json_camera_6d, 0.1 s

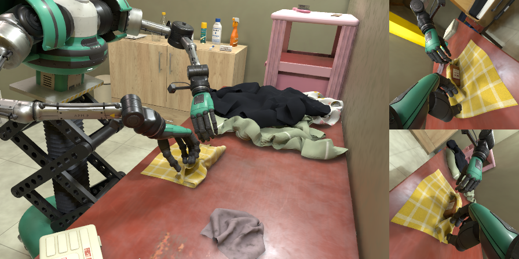R -35 92 850, 32 91 27, 54 -41 73, 24, tips 15 28 124, 21 67 125, 4 67 125, -12 62 121, -28 66 109. L 35 21 1014, 31 92 24, 21 -31 93, 24, tips 15 -28 124, 21 -67 125, 4 -67 125, -13 -66 122, -28 -68 109. Base. Camera 1234, 5 -91 -42
{"right": {"position": [-0.035, 0.092, 0.850], "rotation": [-0.777, 0.091, 0.623, 0.539, -0.414, 0.733], "gripper": 0.024, "thumb": [0.015, 0.028, 0.124], "index": [0.021, 0.067, 0.125], "middle": [0.004, 0.067, 0.125], "ring": [-0.012, 0.062, 0.121], "little": [-0.028, 0.066, 0.109]}, "left": {"position": [0.035, 0.021, 1.014], "rotation": [-0.927, 0.235, 0.292, 0.212, -0.314, 0.926], "gripper": 0.024, "thumb": [0.015, -0.028, 0.124], "index": [0.021, -0.067, 0.125], "middle": [0.004, -0.067, 0.125], "ring": [-0.013, -0.066, 0.122], "little": [-0.028, -0.068, 0.109]}, "base": [0.000, 0.000, 0.000]}

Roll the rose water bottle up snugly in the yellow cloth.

{"right": {"position": [-0.043, 0.071, 0.844], "rotation": [-0.740, 0.046, 0.671, 0.598, -0.413, 0.687], "gripper": 0.024, "thumb": [0.015, 0.026, 0.124], "index": [0.021, 0.067, 0.126], "middle": [0.004, 0.068, 0.125], "ring": [-0.013, 0.067, 0.121], "little": [-0.028, 0.070, 0.109]}, "left": {"position": [0.028, -0.005, 1.020], "rotation": [-0.943, 0.234, 0.238, 0.158, -0.316, 0.936], "gripper": 0.029, "thumb": [0.015, -0.025, 0.124], "index": [0.021, -0.070, 0.125], "middle": [0.004, -0.069, 0.125], "ring": [-0.013, -0.070, 0.122], "little": [-0.027, -0.072, 0.109]}, "base": [0.000, 0.000, 0.000]}
